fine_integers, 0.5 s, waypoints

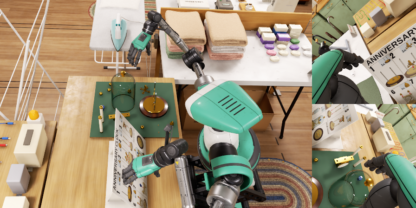R 426 -434 334, 0 0 -100, 64 77 0, 96, tips 15 -12 123, 21 106 124, 4 106 125, -13 107 122, -28 104 102. L 436 240 339, 0 0 -100, -100 0 0, 96, tips 15 12 123, 21 -106 124, 4 -106 125, -13 -107 122, -28 -104 102. Base. Camera 482 803 1336, -8 -67 -73, -100 4 7
42649,-43375,33435,10712,29511,-18,9600,1503,-1208,12305,2109,10572,12421,399,10638,12530,-1251,10674,12161,-2813,10439,10221,43567,23968,33913,-22222,22203,-52,9600,1504,1202,12307,2109,-10567,12423,400,-10621,12530,-1253,-10690,12154,-2813,-10437,10222,0,0,0

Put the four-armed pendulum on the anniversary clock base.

42650,-43376,33437,10710,29511,-18,7167,1492,-1200,12307,1501,10573,12414,630,4372,7540,-1028,4011,7101,-2056,3633,6666,43586,23991,33900,-22216,22196,-48,9600,1504,1202,12308,2109,-10567,12423,400,-10621,12530,-1253,-10690,12154,-2813,-10437,10222,-14,-4,-1
